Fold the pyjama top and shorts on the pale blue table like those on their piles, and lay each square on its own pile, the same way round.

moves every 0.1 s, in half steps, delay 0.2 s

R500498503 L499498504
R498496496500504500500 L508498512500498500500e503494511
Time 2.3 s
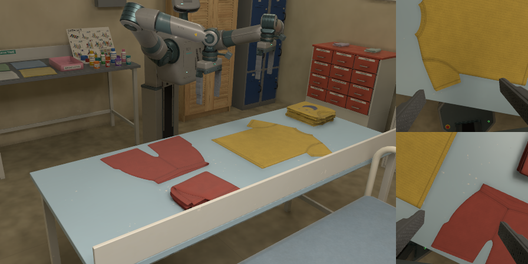C523 R513623644500600500443500418128e431539665 L585614721500600500443500418128e606566801

R495496485500510500500 L520498526500494500500e508482526
R490494469500516500500 L535498542500488500500e516478544
R488494460500520500500 L545498554500484500500e523486555
R486492450500524500500 L553498567500480500500e529496566
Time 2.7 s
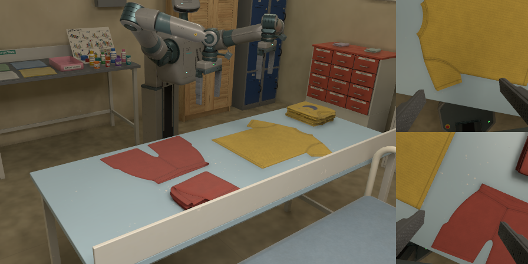C523 R513622642500600500441500419128e432539665 L587614723500600500445500417128e606565803

R484492443500528500500 L562498575500478500500e532504572
R483492436499532501500 L569498581500476500500e532506580
R482492430497534500500 L574498588500476500500
R481490426497536500500 L577498594500474500500
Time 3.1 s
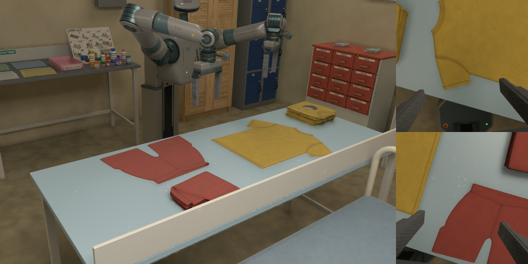C523 R511622634500600501431501428128e431540664 L595614732500600500454500411128e610563813

R480490423497538500500 L580498596500474500500
R479490422500540500500 L583498599500472500500
R477490420500540500500 L585498600500472500500
R480490420499538499500 L583498599500470500500
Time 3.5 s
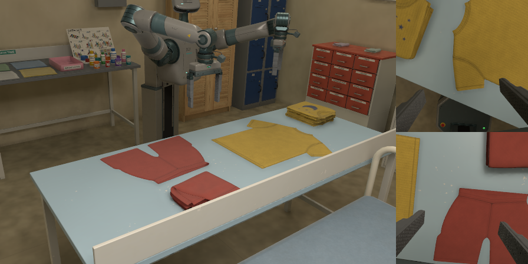C523 R508621623500600500418500443128e433541664 L608614746500600500466500406128e616564827

R479490422497538500500 L582498598500472500500e513508587
R481490426497536500500 L579498595500474500500e510508579
R481490429499536501500 L575498590500474500500e507506573
R481492434499532501500 L570498584500476500500e505508563
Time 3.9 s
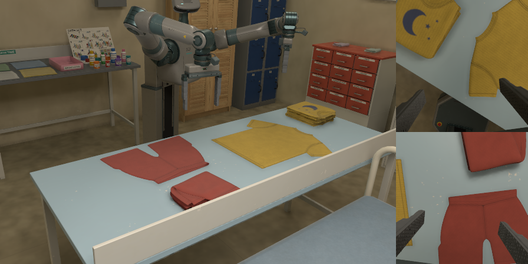C523 R504620610500600501408501461128e436542662 L621614760500600499481499402128e619566842

R484492440499530501500 L565500577501478499500e503508554
R486494447497526500500 L556500569501480499500e498500550
R488492454497524500500 L550498561500482500500e495488544
R490494467499518499500 L536498546e493482532
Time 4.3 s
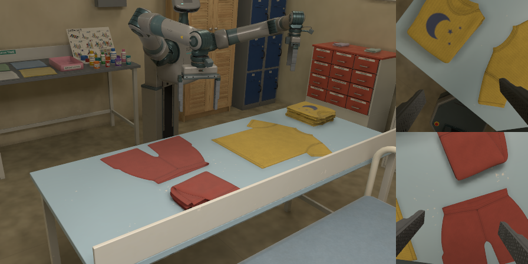C523 R502619599500600501403500478128e441544661 L632614773500600500494500400128e620567854

R493494481 L521498530500492500500
hold
hold
hold
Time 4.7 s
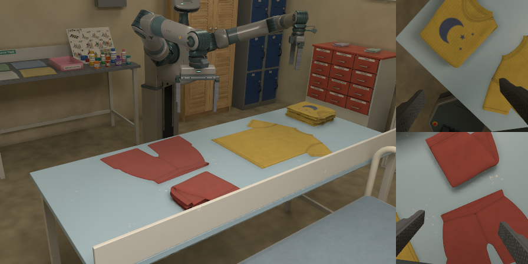C523 R500618594500600500401500487128e445546659 L638614779500600500501500400128e619565861

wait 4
R497496506 L499496504
R497494506
hold
L499498504
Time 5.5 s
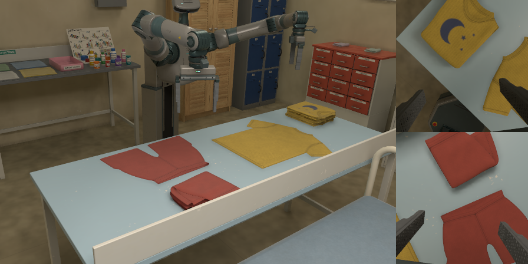C523 R500618594500600500401500487128e445546659 L638614779500600500501500400128e619565861

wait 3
R496496504
R493496505
R489494503501502499500
R483494501501504499500
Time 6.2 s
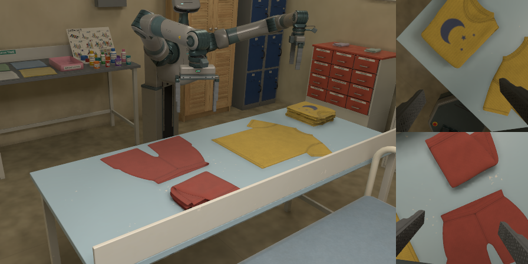C523 R500618594500600500401500487128e444546660 L638613780500600500501500400128e619565861

R477492501501506496500
R472490501501506496500
R466490502503506494500e477498501
R462490501504508493500
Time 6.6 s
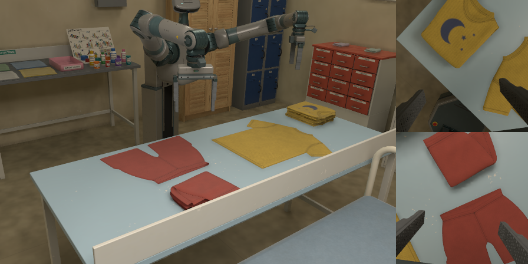C523 R498617594501600501401501488128e442546660 L638613780500600500501500400128e619565861

R456490501504508493500
R453490501505510491500
R449492503507510490500e458508502
R446494506508512488500e455510502
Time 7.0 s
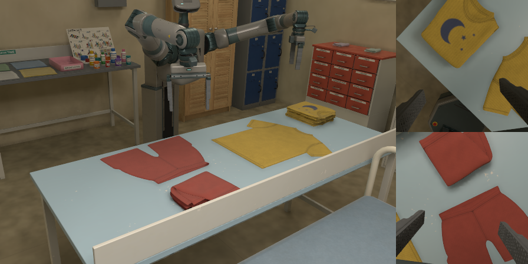C523 R493616593505600502400505492128e437546660 L638613780500600500501500400128e619565861

R444496506508512488500e451510504
R442500510509512487500e446516503
R442502510509512487500e444520503
R443506513511512485500e439526505
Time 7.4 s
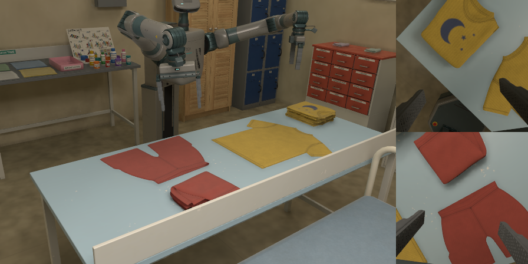C523 R485616594511599505401511499128e428547661 L638613780500600500501500400128e619565861

R443510516512512484500e439530505
R446516518515512481500e438536506
R449520524516512479500e437542505
R455524526517510478500e438548503
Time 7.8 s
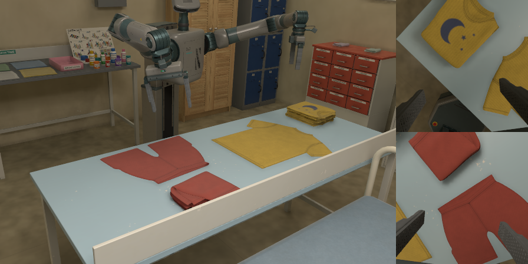C523 R476617595519598509402519506128e418550662 L638613780500600500501500400128e619565861

R462530530517510478500e439550505
R469534534519508476500
R478538537520508475500
R488540540521506476500
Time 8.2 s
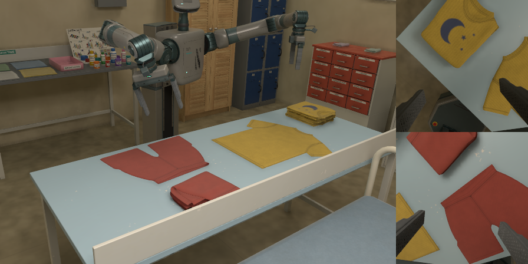C523 R468620598531594516405529514128e407557663 L638613780500600500501500400128e619565861

R497544543523504475500e459578498
R508544548524502473500e465576500
R521546551524500470500e471582496
R533544556524496470500e478590494
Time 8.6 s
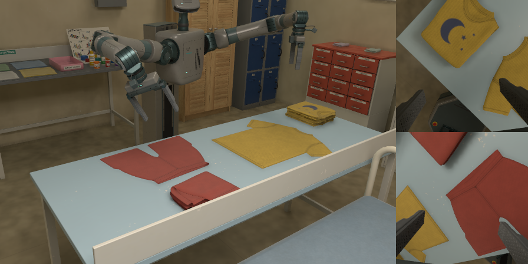C523 R466627603544586524411540521128e398569664 L638613780500600500501500400128e619565861

R546542560525494469500e487594494
R559538564525492469500e497598489
R571532567525490469500
R583524572525486469500
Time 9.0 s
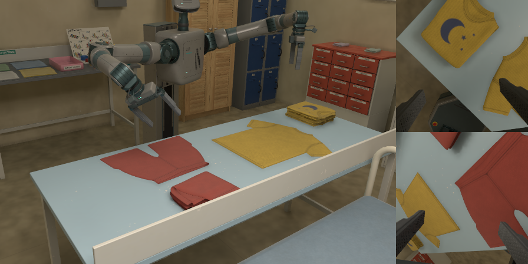C523 R470634611557574535418551526128e393581664 L638613780500600500501500400128e619565861

R593518576525482469500e532610483
R602510578525480469500e546612479
R612500582524478468500e554604479
R619490589522474469500e570596477
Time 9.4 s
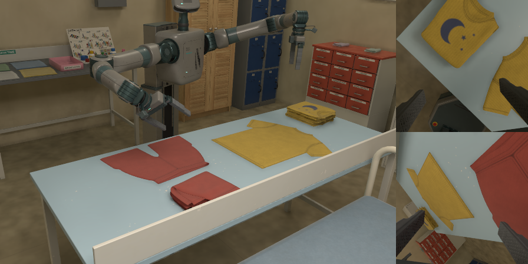C523 R482639620566558548425560529128e395595662 L638613780500600500501500400128e619565861

R627482595521472471500e582588474
R633476604520468475500e596580474
R640474613519464476500e613572473
R648474628515460481500e629566473
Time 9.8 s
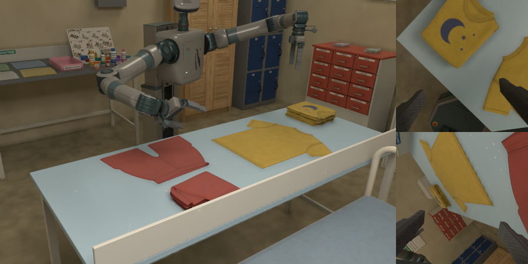C523 R500639633567540563432568528128e403610659 L638613780500600500501500400128e619565861

R656474643511458485500e643560476
R657478660505456491500e656550479
R655478672500454494500e666540486
R647480681493454499500e671528493
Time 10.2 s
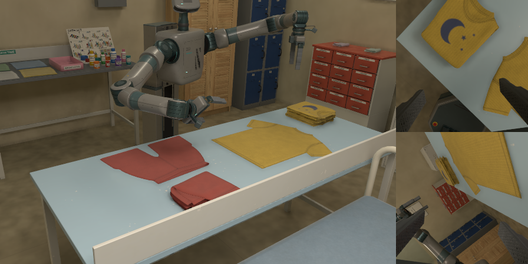C523 R523636651556527578435573521128e421621654 L638613780500600500501500400128e619565861

R636480687487454502500e674516501
R623478692482456502500e673504508
R611476694479458503500e672492515
R596474695476458500500e671480522
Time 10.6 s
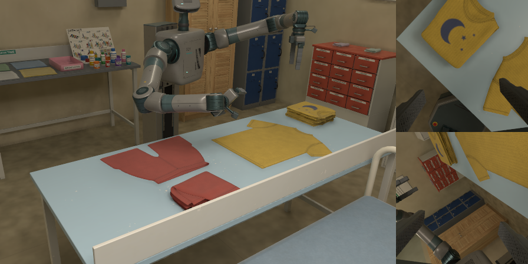C523 R547633677535528589433574503128e447626652 L638613780500600500501500400128e619565861

R582472695472460499500e667470530
R568470693470460497500e663458537
R555472690466462496500e657450544
R544474685464464495500e651438550
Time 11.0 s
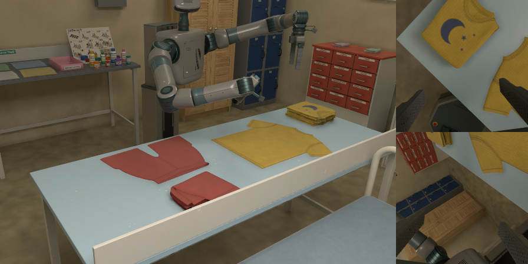C523 R564630707513539591435573478128e473624654 L638613780500600500501500400128e619565861

R532478677463466493500e645434558
R522480670461468492500e635426562
R511484661461470489500e627426568
R502490653460470488500e616422572
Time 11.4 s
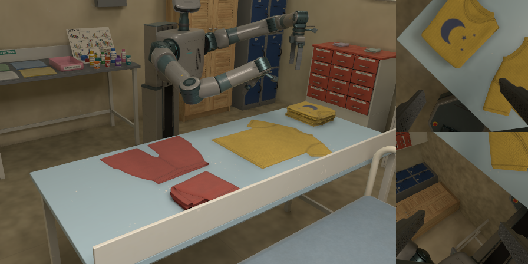C523 R573626736496555583443567453128e497615661 L638613780500600500501500400128e619565861

R495494643461472486500e606424577
R489500635461474486500e599420581 Le501502493
R484502625462476485500e591422582
R479510613462476485500e581422584 Le501508493
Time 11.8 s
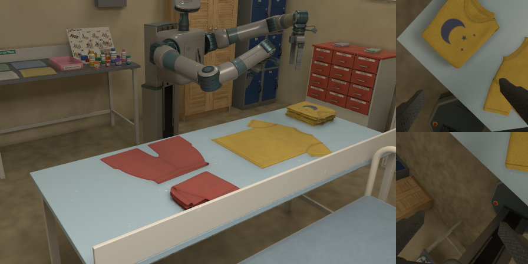C523 R575624760486572568456557431128e516603671 L638613780500600500501500400128e619564861

R477510603464478486500e571424583
R474516592465478485500e562426583
R475516582467480486500e555432582
R474518574468480485500e548434581
